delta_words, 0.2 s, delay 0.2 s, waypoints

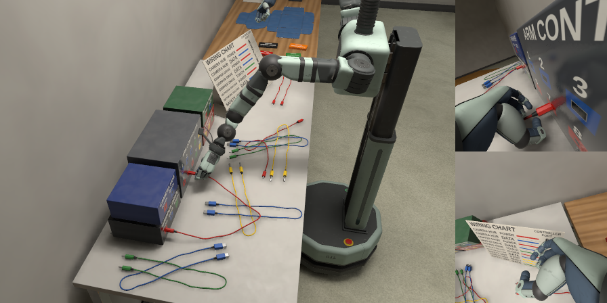R 157 709 1793, -7 53 -84, -56 68 48, 14, tips 14 20 90, 14 58 91, 5 37 62, -8 34 56. L -129 1024 1068, -51 86 7, 16 2 99, 11, tips 14 -23 91, 14 -56 92, 6 -36 60, -8 -34 54. Base. Camera 1867, -1 65 76, 100 1 0

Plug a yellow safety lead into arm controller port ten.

R near 1 tipleft 1 open 1t500500500i500499500m500500501r500500499 L down 1 open 4t500503500i499497500m500500502r500500502 B500500500
